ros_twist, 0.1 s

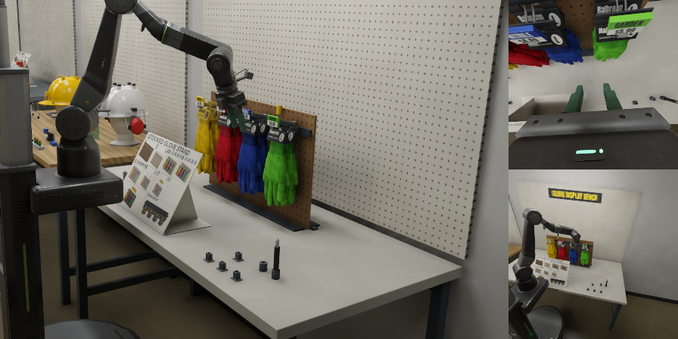R 490 -330 367, 36 1 -93, 1 -100 -1, 38. Base. Camera -588 -1922 718, 57 78 -25, 82 -58 4

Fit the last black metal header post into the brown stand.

twist: {linear: {x: -0.061, y: -0.211, z: -0.107}, angular: {x: -0.01, y: -0.13, z: -0.03}}
gripper: {position: 0.038}
cmd_vel: {linear: {x: 0.000, y: 0.000}, angular: {z: 0.00}}
